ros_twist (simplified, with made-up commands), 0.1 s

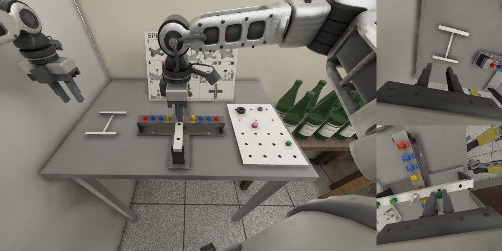R 422 -113 130, 0 0 -100, -94 35 0, 15. L 600 194 148, -1 0 -100, -35 -93 0, 36. Base. Head -20 46. Camera 115 -27 419, 65 -24 -72, -34 -94 0

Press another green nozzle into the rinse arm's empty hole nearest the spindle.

right_twist: {linear: {x: 0.000, y: 0.000, z: 0.000}, angular: {x: 0.00, y: 0.00, z: 0.00}}
right_gripper: {position: 0.000}
left_twist: {linear: {x: 0.000, y: 0.000, z: 0.000}, angular: {x: 0.00, y: 0.00, z: 0.00}}
left_gripper: {position: 0.036}
cmd_vel: {linear: {x: 0.000, y: 0.000}, angular: {z: 0.00}}
head: {pan: 0.00, tilt: 0.00}
